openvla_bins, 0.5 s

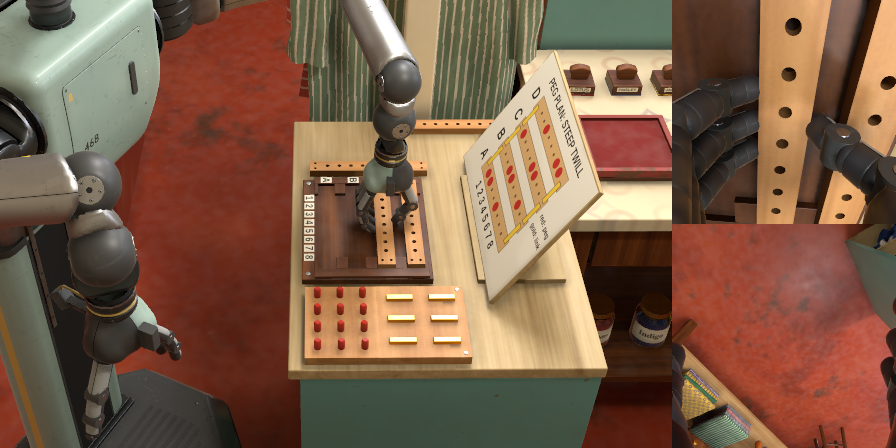R -265 204 1284, -1 74 68, 44 -60 67, 126, tips 0 -75 145, 23 74 147, 0 74 147, -23 74 147. L 91 -10 1922, -5 74 67, 100 2 5, 26, tips 0 22 144, 23 -22 146, 0 -22 146, -23 -22 146. Base. Camera 1300, 1 -74 -67

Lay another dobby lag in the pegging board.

128 128 128 128 128 128 255 128 128 128 128 128 128 128 128 128 128 128 128 128 127 128 128 128 128 62 128 139 131 128 120 130 128 120 130 128 120 130 128 128 128
